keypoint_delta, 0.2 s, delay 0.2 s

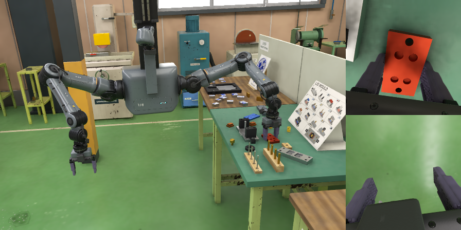R -491 792 1296, 0 100 0, -99 0 -15, 94. L 523 740 1497, 0 100 0, 98 0 22, 56. Base. Camera 1574, -2 36 93, 100 4 0

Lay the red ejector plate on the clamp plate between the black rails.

L499469501490499497510499501
